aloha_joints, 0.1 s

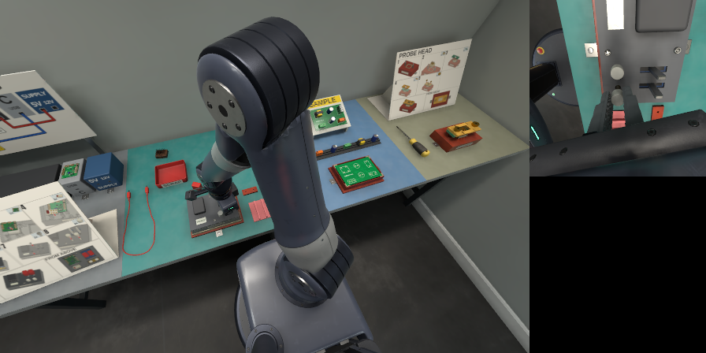R joints -32 30 118 0 33 106, 324 165 84, 0 0 -100, 96 27 0, 17. Torso joints 540. Base. Head -17 57. Camera 7 133 732, 52 -16 -84, -30 -95 0
[-0.557, 0.517, 2.051, 0.000, 0.574, 1.857, 0.16, 0.540, 0.000, 0.000, 0.000, -0.303, 0.994]

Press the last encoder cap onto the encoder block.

[-0.559, 0.551, 2.057, 0.000, 0.534, 1.859, 0.00, 0.540, 0.000, 0.000, 0.000, -0.302, 0.993]
